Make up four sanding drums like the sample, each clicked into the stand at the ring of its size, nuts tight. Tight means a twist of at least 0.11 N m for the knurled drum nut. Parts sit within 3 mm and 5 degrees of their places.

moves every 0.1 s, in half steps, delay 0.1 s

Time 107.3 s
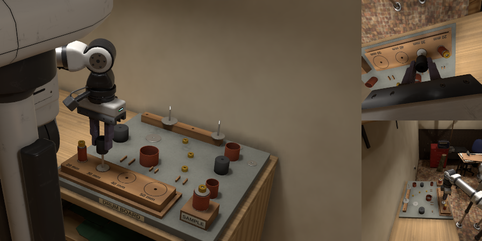C527 R459631469500600500412500548029e371578456

R500512500
R500512500
R500512500
R500512500
R500512500
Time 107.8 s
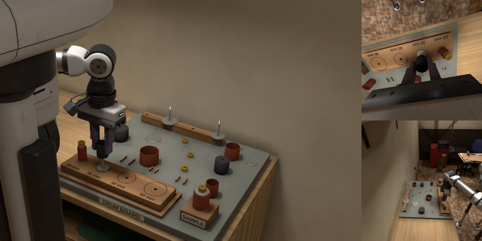C527 R459634469499600500412500548029e371579457

R500510500
R500510500
R500512500
R500512500
R500512500
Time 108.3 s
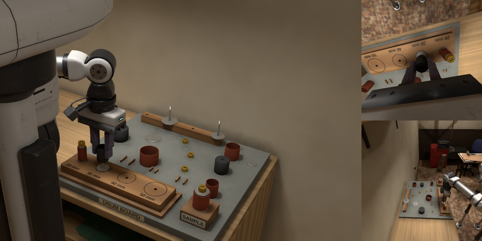C527 R459637469500600500412500548029e371581457

R500512500
R500512500
R500512500
R500512500
R500512500
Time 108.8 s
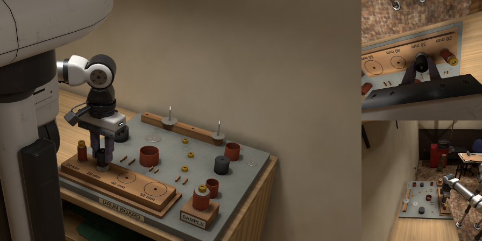C527 R459640469499600500412500548029e371582457

R500510500
R500508500
R500504500500500500510
hold
hold
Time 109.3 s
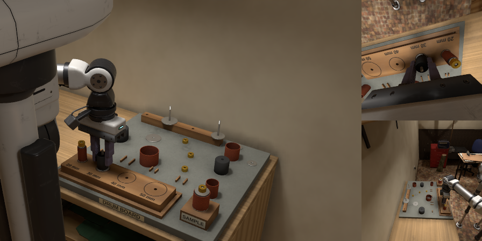C527 R459642469499600500412500548032e371583457

hold
hold
hold
R500486500
R500468500
R500446500
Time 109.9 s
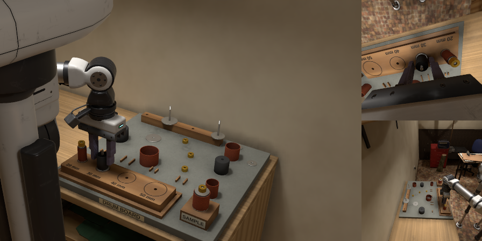C527 R459639469500600500412500548039e371582457

R504434498
R520440496
R539454494500500500504
R563476491
R581492487
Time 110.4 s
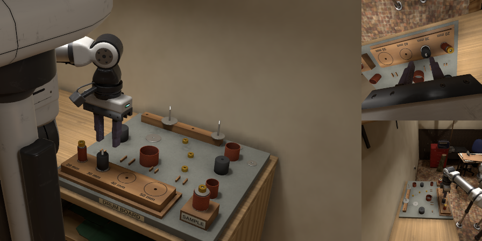C527 R467626468500600500412500547043e377574463

R597504483
R605508482
R609510480
R610510482e617500557
R610510482
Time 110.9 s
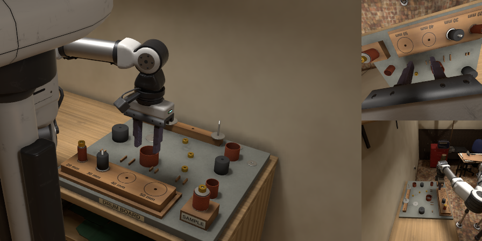C527 R490627464499600500412499548043e399570477

R610510482
R609512480
R605512482
R593516484
R580522488
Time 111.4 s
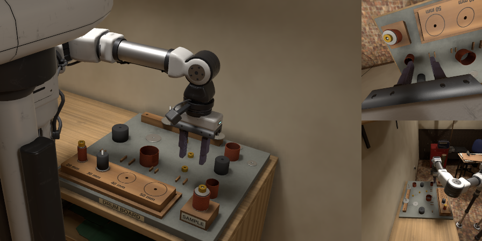C527 R520631459499600500412499547043e435571486

R555534492
R534542494
R516538497
R506526500
hold
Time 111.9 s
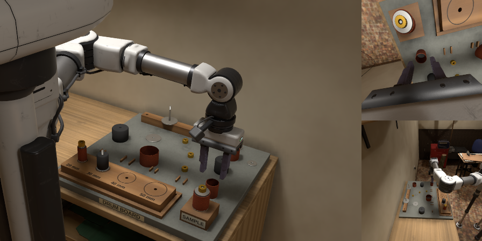C527 R529640458499600500412499547043e445575487

R499504498
hold
hold
R501508502
R501518502
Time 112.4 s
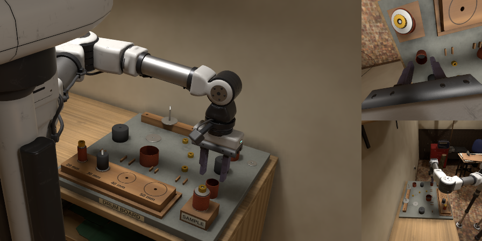C527 R529641458499600500412499548043e445575487

R503530501
R502536499
R500534500
R500530500
R500520500
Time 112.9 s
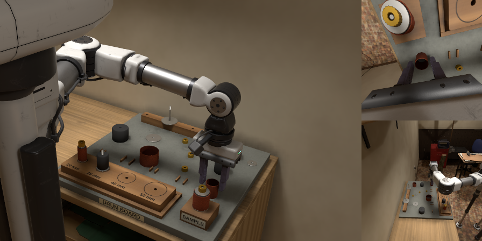C527 R529649458499600500412499548043e445579487

R500512500
hold
R500502500
R500500500499498498497
hold
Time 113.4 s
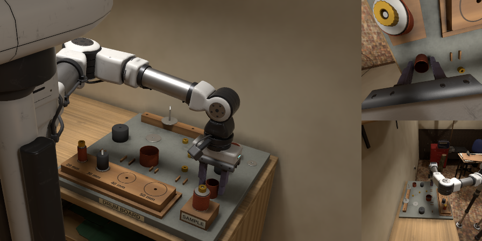C527 R529650458500600500412500547043e445580487

R500500500500500500500
hold
R500500500500500500497
hold
R500500500500500500497
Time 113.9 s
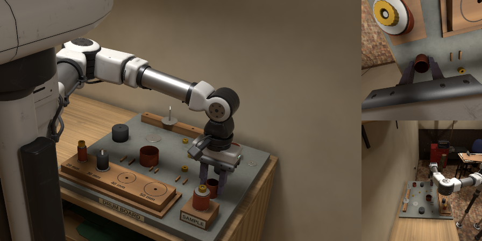C527 R529650458500600500412500547037e445580487

hold
R500500500500500500497
hold
hold
hold
R500488500
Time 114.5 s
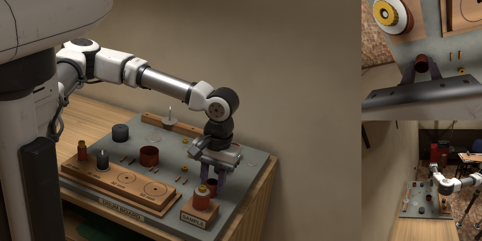C527 R529650458500600500412500547032e445580487

R500474500
R500450500
R498434501
R489430500e488474498
R476438504e473476498
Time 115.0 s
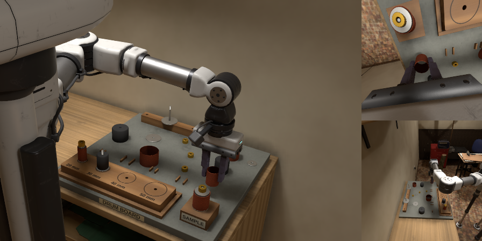C527 R529639458500600500412500547032e444576487

R456452508
R436464512
R415472514
R400478516
R393480519
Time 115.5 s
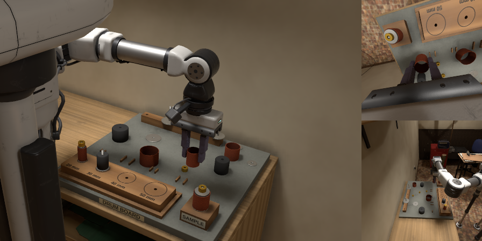C527 R511628461500600500412500547032e424570485

R393480519501500502500
R392480517
R393480519
R391480520
R393480519
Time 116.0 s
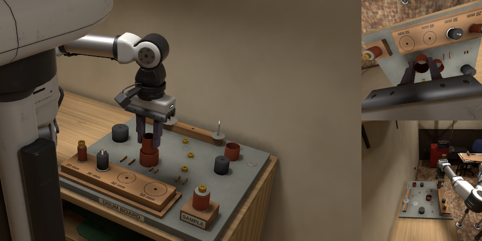C527 R483623465500600500412500547032e394570474

R400482516
R409488515
R426502514
R444518511
R466538506
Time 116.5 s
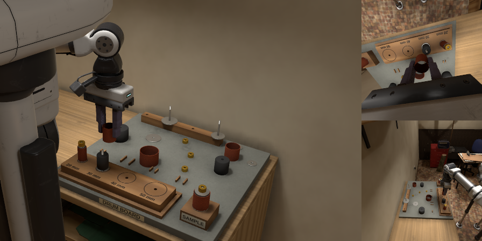C527 R463621468500600500412500547032e375573461

R484548503
R496544500
R498528501
R500514500
hold
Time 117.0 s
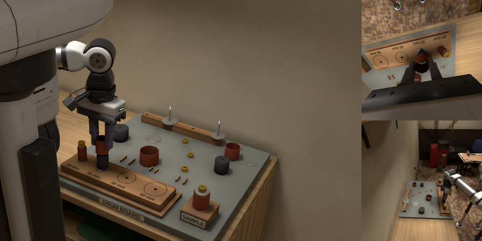C527 R459630469500600500412500547032e371579457

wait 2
R501500502
R501504502
R500506500
R500510500
R500512500
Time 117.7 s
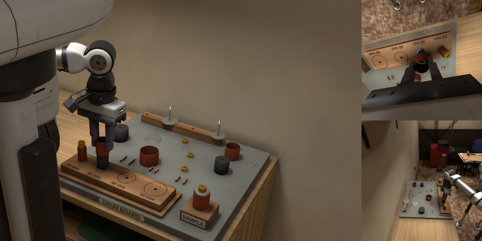C527 R459631469500600500412500547032e371580457

R500512500
R500512500
R500512500
R500512500
R500512500
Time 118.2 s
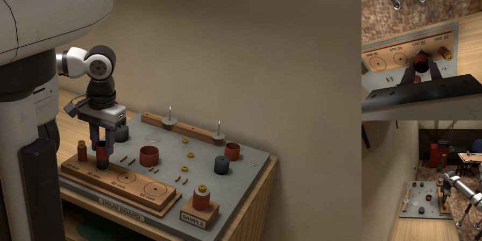C527 R459635469500600500412500547032e371582457

R500512500
R500512500
R500512500
R500512500
R500512500
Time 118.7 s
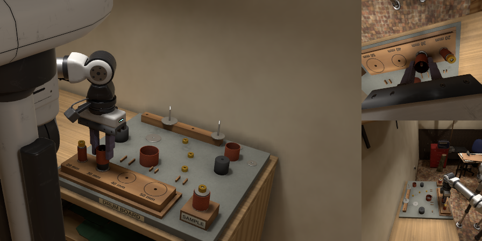C527 R459638469500600500412500547032e371583457

R500512500
R500512500
R500510500
R500510500
R500508500
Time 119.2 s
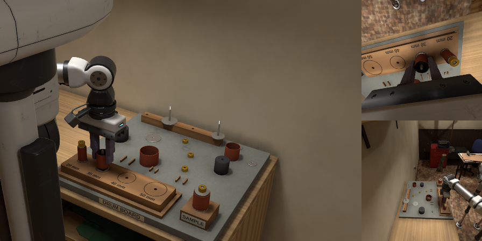C527 R459641469500600500412500547032e371584457

R500506500500500500510
hold
hold
hold
hold
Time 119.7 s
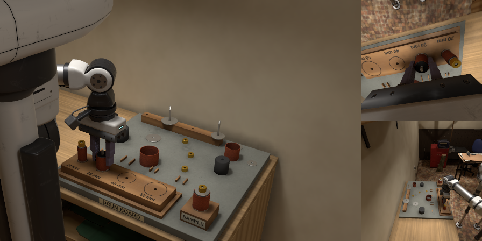C527 R459642469500600500412500547037e371585457

hold
hold
hold
R500486500
R500468500
R502444499
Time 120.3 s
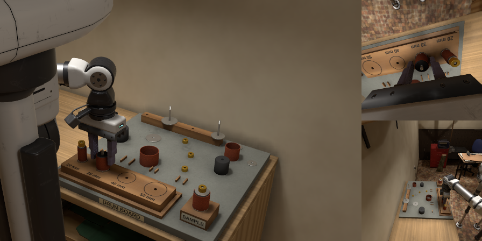C527 R459639469500600500412500547042e371583457

R504432500
R519438505
R539454510500500500497
R563474517
R583490521500500500496
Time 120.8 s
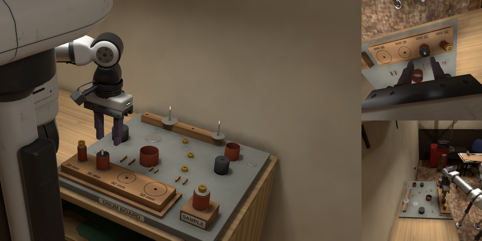C527 R467625471500600500412500547039e378575463

R598502526
R605506527
R608508528e604500560
R608506528e602506552
R608508528
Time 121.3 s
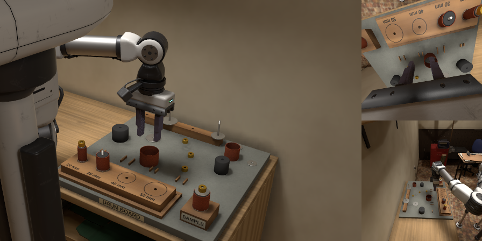C527 R490626477499600500412499547038e398573477

R608508528
R608508528
R608506530
R608506530
R608508528499500498500
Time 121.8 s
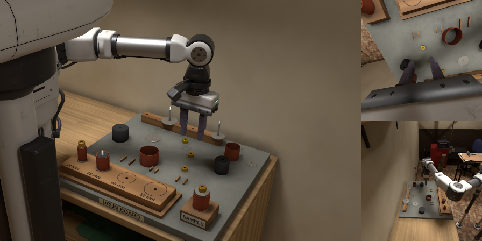C527 R521628486499600500412499547038e432574487

R609508528
R608508528
R608508528
R604510530
R593516526
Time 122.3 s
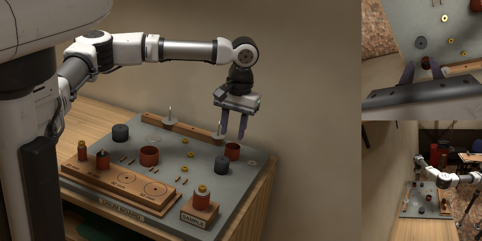C527 R548630493499600499412500547038e459575484

R577522522
R553534517
R533542512
R516540506
R505528502
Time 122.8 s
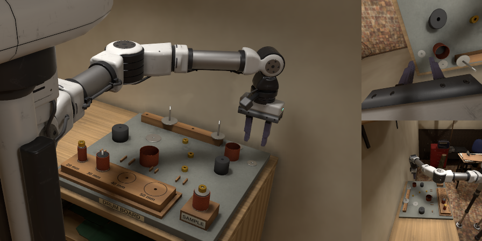C527 R561639496499600500412500547038e473579480

R499514503
hold
hold
hold
R500510500
R500524500
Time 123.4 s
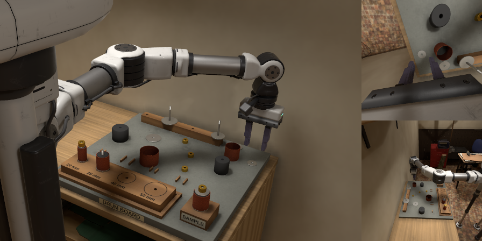C527 R561640497500600500412500547038e473580481

R501538502
R501542502
R500542500
R500538500
R500530500
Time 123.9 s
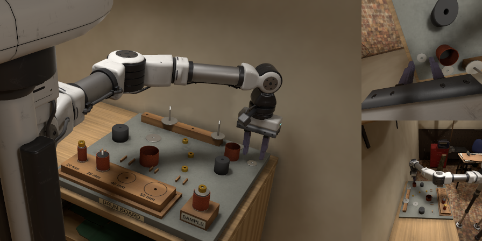C527 R561649497500600500412500547038e473584480

R498522501
R500514500
R500510500
hold
hold
